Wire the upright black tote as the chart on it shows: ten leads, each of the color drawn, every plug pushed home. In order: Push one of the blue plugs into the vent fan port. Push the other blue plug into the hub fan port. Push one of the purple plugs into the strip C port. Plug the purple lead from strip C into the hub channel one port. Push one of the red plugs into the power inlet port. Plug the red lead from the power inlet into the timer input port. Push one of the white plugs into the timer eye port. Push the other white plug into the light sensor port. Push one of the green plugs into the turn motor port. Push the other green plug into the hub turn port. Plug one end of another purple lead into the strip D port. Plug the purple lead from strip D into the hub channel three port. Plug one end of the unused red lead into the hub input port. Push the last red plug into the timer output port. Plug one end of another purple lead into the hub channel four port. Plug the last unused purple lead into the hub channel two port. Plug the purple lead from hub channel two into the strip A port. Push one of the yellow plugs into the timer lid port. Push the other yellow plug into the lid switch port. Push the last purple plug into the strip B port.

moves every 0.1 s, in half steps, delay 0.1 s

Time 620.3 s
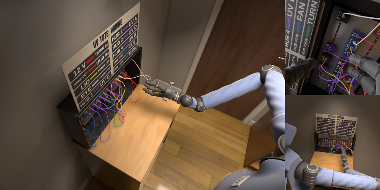C552 R524723442407486533498594535070t500454675i515546677m485546677e693680436

R576522473506522490500t500499500
R557516480505514495500
R540512486503508497500
R518506491
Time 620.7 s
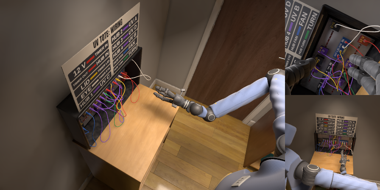C552 R539728437411491545510592538070t500453675i515546677m485546677e703682431

hold
hold
R499496496
hold
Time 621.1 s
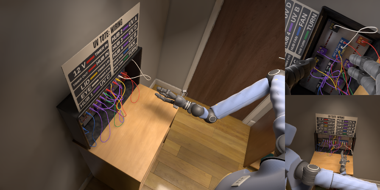C552 R541729437412491546510592538070t500453675i515546677m485546677e704683431

hold
hold
hold
hold
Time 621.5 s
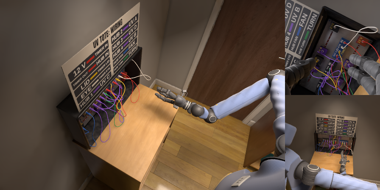C552 R541728437412491546510592538070t500453675i515546677m485546677e704683431

hold
hold
hold
hold
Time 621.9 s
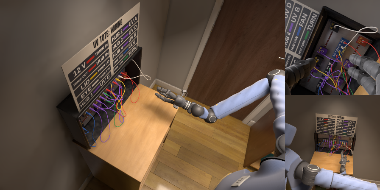C552 R541728437412491546510592538070t500453675i515546677m485546677e704683431

done
